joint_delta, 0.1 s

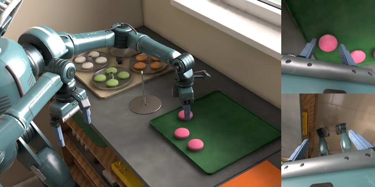R joints 100 16 -78 107 -76 101 -87, 353 0 994, 0 0 -100, 0 -100 0, 110. L joints 60 69 -65 83 -100 85 49, 463 468 793, 0 0 -100, 61 -79 1, 64. Torso joints 309. Base. Camera 1168 -748 1824, -50 67 -55, 83 55 -9

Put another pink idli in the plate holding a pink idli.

L495498499498499494499500 B500500500
